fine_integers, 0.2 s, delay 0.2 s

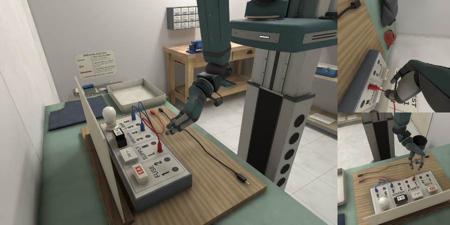R 503 138 148, 72 -29 -63, 44 89 10, 11, tips 15 28 124, 15 65 125, 6 43 74. Camera 697 591 461, -34 -81 -47, -91 41 -5
50327,13799,14763,5709,21799,-1320,1055,1533,2847,12391,1532,6469,12517,626,4335,7399

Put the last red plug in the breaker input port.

48721,14483,17510,5421,21865,-1181,1053,1544,2829,12394,1514,6427,12514,621,4334,7409
